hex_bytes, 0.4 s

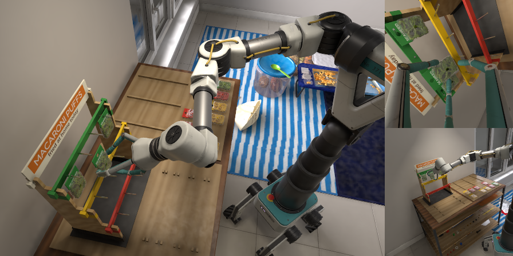R -217 689 396, -75 65 15, 15 38 -91, 59, tips 0 -36 199, 29 17 199, -32 19 199. Base. Camera 1020, 3 79 62, 100 -4 0

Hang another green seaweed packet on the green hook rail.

7F67F48198097F2817ADF800800800800800800800800800800800800
